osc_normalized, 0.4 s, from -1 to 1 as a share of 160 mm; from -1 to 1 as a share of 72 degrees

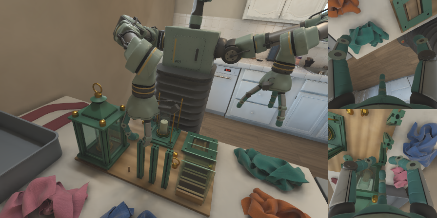R 618 12 202, 0 0 -100, 97 -25 0, 34, tips 0 -25 147, 22 13 146, -22 13 146. L 336 374 262, 0 0 -100, 0 -100 0, 142, tips 0 82 147, 71 -41 147, -71 -41 147. Base. Camera 963 186 530, -83 -27 -50, -36 93 9

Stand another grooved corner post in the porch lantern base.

[0.002, 0.003, -0.220, 0.005, -0.002, -0.006, 0.51, 0.000, 0.000, 0.000, 0.000, 0.000, 0.000, 0.000, 0.000, 0.000, 0.000, 0.000, 0.000, 0.000, 0.000, 0.000, -1.00, 0.000, 0.000, 0.000, 0.000, 0.000, 0.000, 0.000, 0.000, 0.000, 0.000, 0.000, 0.000]
